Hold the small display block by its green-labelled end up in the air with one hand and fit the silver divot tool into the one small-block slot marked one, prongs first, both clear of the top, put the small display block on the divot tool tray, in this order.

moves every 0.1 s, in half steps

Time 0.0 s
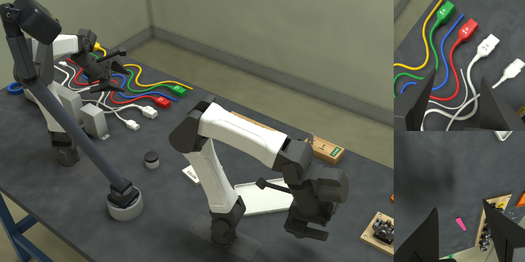C540 R548742435537592509546474585075 L417741601549584524487534407075

hold
R505504511499502502500 L503498495504504501500
R513512526498502506500 L508494489510510503500
R529514552497504508500 L512488479519518504500
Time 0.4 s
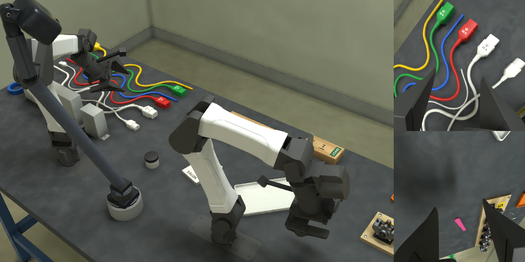C540 R550742438536593508546475585075 L418740601550583525484537408075

R545512578497504508500 L519480469525526503500
R554508600497506510500 L524476463529530504500
R560504613496508512500 L527472462532534503500
R562496617496508512500 L528472461534534504500
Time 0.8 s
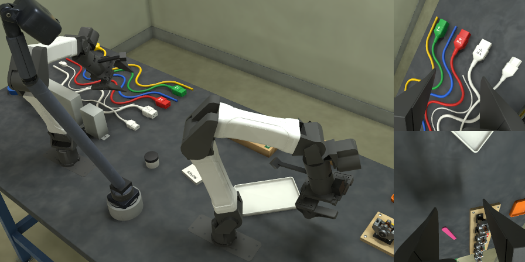C540 R558744455529596505551480584075 L422736595553579529468551420075

R556494618495506514500 L526474460534534504500
R551494619496506517500 L527476458534534504500
R548500620497506518500 L527478458534536504500
R551504619496506517500 L529478459534536504500
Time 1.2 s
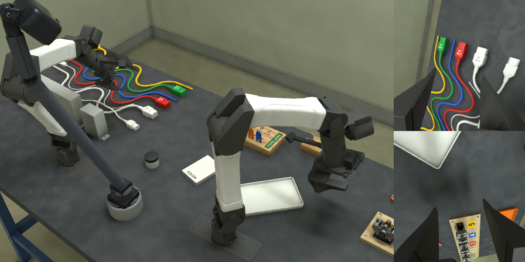C540 R567744475521598502556486582075 L427731588558574533453564439075

R552510620496506517500 L529480459534536504500
R552514620497506515500 L529484459534534504500
R553522619497506515500 L529486459535534503500
R552530617496506517500 L530488458535534503500
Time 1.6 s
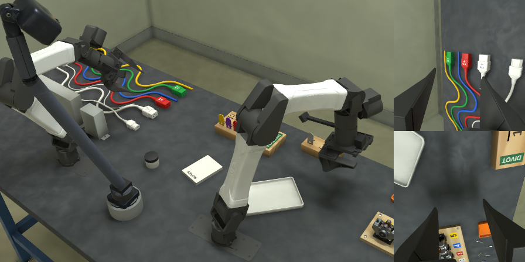C540 R577746495513599500560492580075 L432728581564569534442573464075

R550538616494506515500 L530490458535534503500
R544542614496506517500 L529490459532534503500
R537544610498506516500 L527492462532532503500
R529540594500506514500 L522496469527528504500
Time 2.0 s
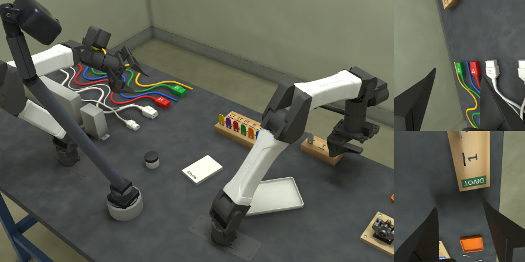C540 R585751512506600499563497578075 L436726575569564534436576487075

R520532573499504512500 L516500474520522502500
R511522547 L509502484513514502500
R503516524
L502500497
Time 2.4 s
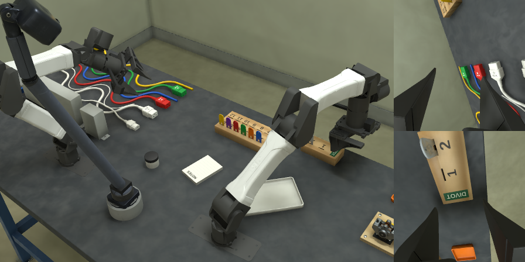C540 R588754521503600499564499577075 L438726572571562532434575499075

hold
hold
R499512502503500507500 L501500498506502499500
R500518497507500510500 L503502492510506500500
R496524495512500514500 L508504486513512502500
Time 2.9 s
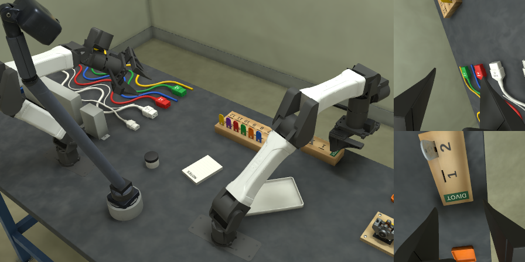C540 R588755521501600501564499577075 L439726571572562532435576502075

R498530489516500516500 L512504479516516502500
R498530489516502519500 L518502474520520502500
R499526492517500517500 L521502471523524502500
R498532496515500513500 L523500467526526501500
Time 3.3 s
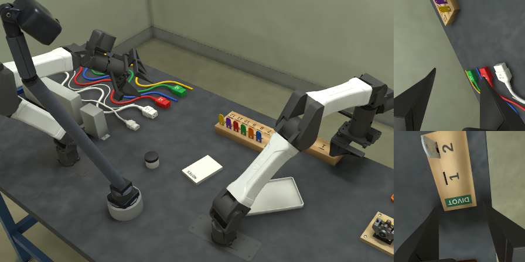C540 R588758520492599510565497576075 L441726567575559530435574517075

R494546498511500513500 L522502469526526501500
R494552498507500510500 L523502467528526502500
R496548499504500508487 L523500467528526502500
R498532499505504506500 L524502466525528503500
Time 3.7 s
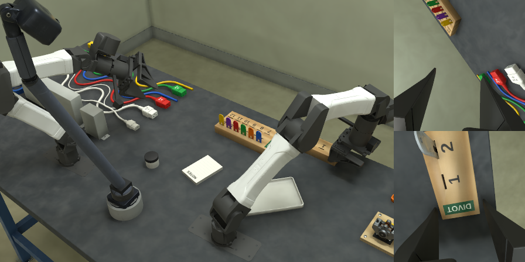C540 R587764520487598516565496576071 L445726562578556527438569537075

R498514499509510509500 L526508467524528505500
R496502495514516515500 L528506468524528505500
R493496493521520519500 L531496470528526502500
R493492493525524523500 L531488470527526500500
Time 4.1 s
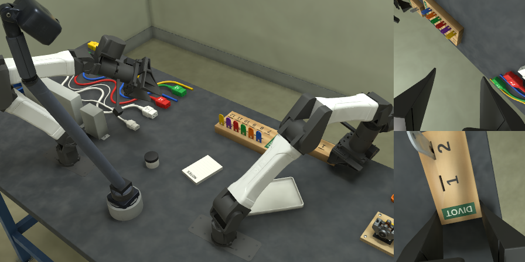C540 R586766520481595524570496571062 L449726556581554522444561556075

R493490493529524525500 L530482468527526500500
R493486493530524524500 L529480469526526498500
R493482493531522522500 L527482472524524497500
R495484494526518518500 L522486479520518497500
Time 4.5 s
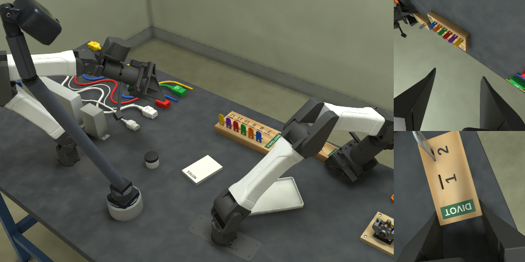C540 R585766519472586542579497561062 L453725551583553517453551572075

R498484496521514515500 L518488486514514498500
R500484497514510508500 L513488492510508497500
L510488497507504497500
R502488501
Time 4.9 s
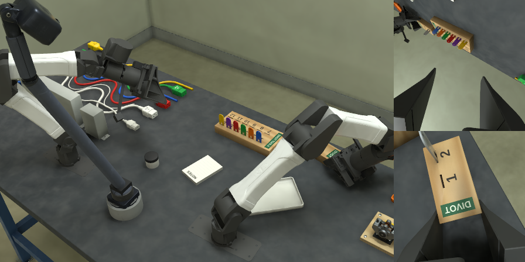C540 R584766518469580551583497556062 L455725549584552515457547577075

R502488501503504500490
R503488500503504500490
R503488500503504500490
R503488502503504500490
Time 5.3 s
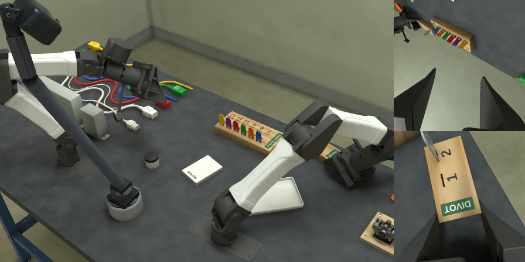C540 R584766518469580551583497556061 L455725548584552515457547577075

R503488502503504500490
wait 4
R495464507503498500500 L510492500504502498500
R486438512504494498500 L512492496508506499500
R480406511505494496500 L516492492511508498500
R472378512506492495500 L518492486513512499500
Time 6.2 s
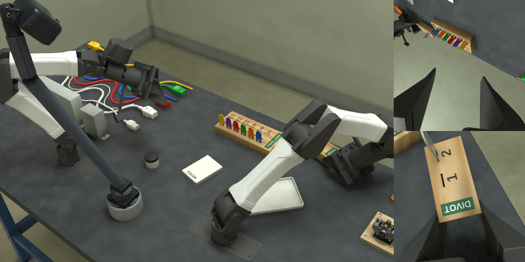C540 R582762518467580550582498557061 L455726548584552514459544580075

R455362512505488493500 L520492482516516499500
R435364513505482496500 L522490479517518500500
R406386515507476497500 L522490476520520499500
R384412516506472499500 L523490475520522499500
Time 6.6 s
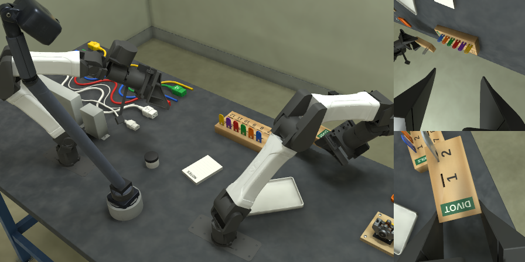C540 R573744520464581547576497565061 L458726544584553510467537587075

R368444514503468502500 L523492475522522501500
R361466512501466506500 L525492476522520501500
R361484512502464504500 L526492474522520501500
R363490513504464501500 L524492473519522501500
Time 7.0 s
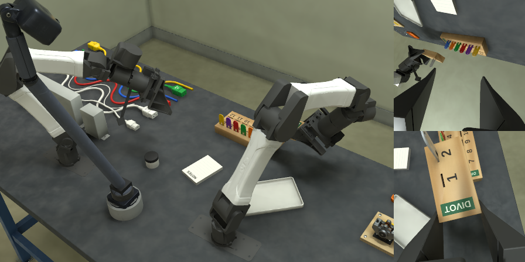C540 R551739522454580538562498578061 L461726540584553506477525594075

R364492516506466499500 L520496472519522504500
R364490516507466500500 L515500472518522505500
R361486517506466502500 L514502470520522507500
R358482517505468506500 L514502473520522507500
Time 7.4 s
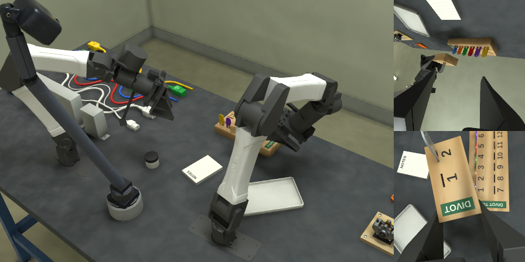C540 R529740525448581529545497589061 L463727535583555501490515598075

R356480516504468508500 L516500474519520504500
R358482514504468508500 L515498476518520503500
R367482511504470508500 L513498478515518503500
R380482511504472508500 L513498482515514503500
